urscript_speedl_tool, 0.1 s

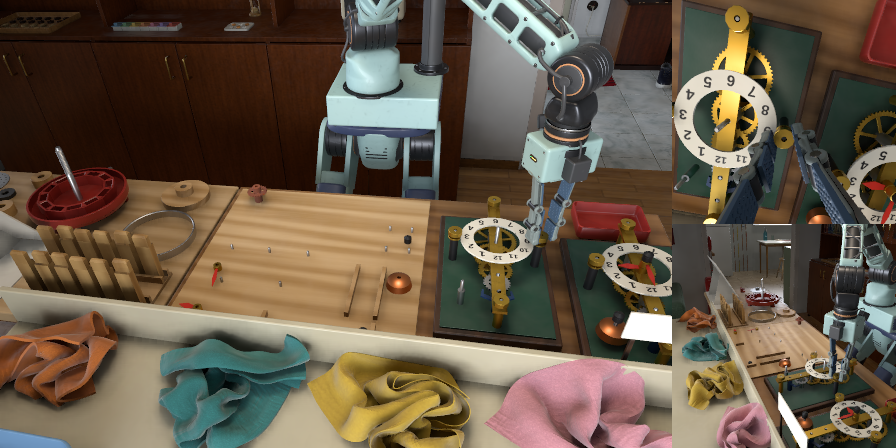R 321 576 702, 0 100 0, 96 0 27, 22. Base. Camera 681, -4 61 79, 100 6 0

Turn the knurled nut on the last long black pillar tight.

speedl(in_tool([0.000, 0.000, 0.000, 0.00, 0.01, 2.11]), a=5)
rq_move(231)
set_base([0.000, 0.000, 0.00])
